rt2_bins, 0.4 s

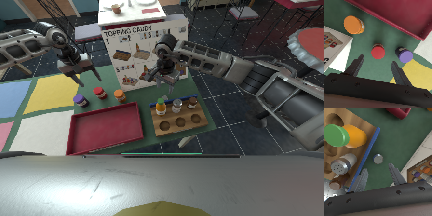R 439 -14 106, 0 0 -100, 57 82 0, 56. L 466 347 127, 0 0 -100, -44 90 0, 73. Base. Head 0 62. Camera 105 0 530, 47 0 -88, 0 -100 0

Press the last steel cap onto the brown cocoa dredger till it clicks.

0 129 127 119 128 128 128 125 128 128 128 128 128 128 86 128 128 128 128 128
